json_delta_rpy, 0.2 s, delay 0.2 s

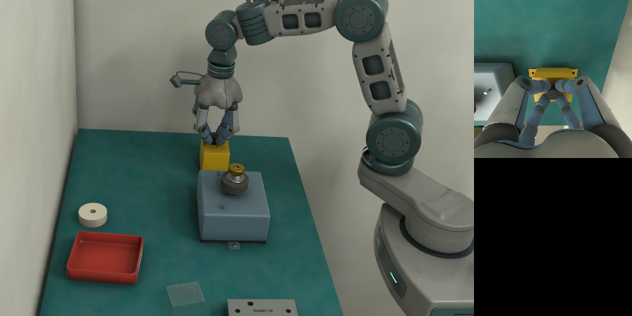R 512 -296 97, 0 0 -100, -71 -70 0, 21, tips 0 -19 158, 19 0 158, 0 21 158, -20 0 158. Base. Camera 681 956 870, -15 -82 -55, -99 11 11

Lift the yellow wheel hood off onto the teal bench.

{"arm": {"position": {"x": 0.1, "y": -0.1, "z": 10.9}, "grip": 0.31, "thumb": {"thumb_x": 0.0, "thumb_y": -4.4, "thumb_z": 0.6}, "index": {"index_x": 5.0, "index_y": 0.0, "index_z": -0.2}, "middle": {"middle_x": 0.0, "middle_y": 1.3, "middle_z": 0.6}, "ring": {"ring_x": -2.8, "ring_y": 0.0, "ring_z": 0.7}}}
